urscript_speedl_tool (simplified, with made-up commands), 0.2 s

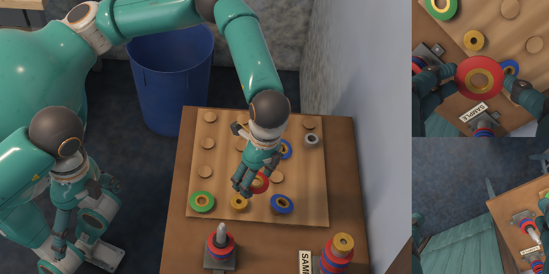R -195 790 433, 0 100 0, 47 0 88, 126, tips 0 -75 146, 12 74 147, -12 74 147. L 119 949 610, -2 100 -1, 75 2 66, 50, tips 0 34 145, 12 -33 147, -12 -33 147. Base. Camera 1089, 1 79 61, 100 -1 0

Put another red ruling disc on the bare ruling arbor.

right: speedl(in_tool([0.000, 0.000, 0.000, 0.00, 0.00, 0.00]), a=5)
right: rq_move(0)
right: set_thumb([0.000, 0.000, 0.000])
right: set_index([0.000, 0.000, 0.000])
right: set_middle([0.000, 0.000, 0.000])
left: speedl(in_tool([-0.046, -0.185, -0.137, 0.00, 0.00, 0.00]), a=5)
left: rq_move(184)
left: set_thumb([0.000, 0.000, 0.000])
left: set_index([0.000, 0.000, 0.000])
left: set_middle([0.000, 0.000, 0.000])
set_base([0.000, 0.000, 0.00])
